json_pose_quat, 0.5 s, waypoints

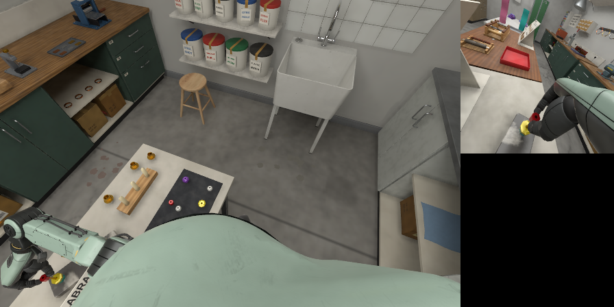R 351 578 126, -15 -6 -99, -39 92 0, 7, tips 20 39 149, 21 76 150, 8 53 80, -13 51 71. Base. Camera 98 -23 953, 53 -18 -83, -32 -95 0
{"arm": {"position": [0.351, 0.578, 0.126], "rotation": [0.078, 0.198, -0.977, 0.015], "gripper": 0.007, "thumb": [0.020, 0.039, 0.149], "index": [0.021, 0.076, 0.150], "middle": [0.008, 0.053, 0.080], "ring": [-0.013, 0.051, 0.071]}, "base": [0.000, 0.000, 0.000]}

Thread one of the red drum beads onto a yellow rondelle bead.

{"arm": {"position": [0.350, 0.577, 0.090], "rotation": [0.077, 0.198, -0.977, 0.015], "gripper": 0.000, "thumb": [0.021, 0.045, 0.148], "index": [0.022, 0.070, 0.149]}}
